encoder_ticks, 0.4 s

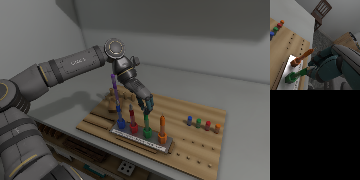R joints 103 -68 81 106 28 85 82, 401 -19 959, 1 -4 -100, -38 -92 3, 6, tips 13 30 104, 21 48 105, 5 48 105. Torso joints 493. Base. Camera 23 -215 1354, 69 42 -59, 46 -89 -9
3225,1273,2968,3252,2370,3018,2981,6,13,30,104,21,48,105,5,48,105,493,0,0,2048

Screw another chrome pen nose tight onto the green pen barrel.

3472,1343,3108,3046,2386,3308,3449,0,15,40,100,19,42,103,5,44,104,493,0,0,2048
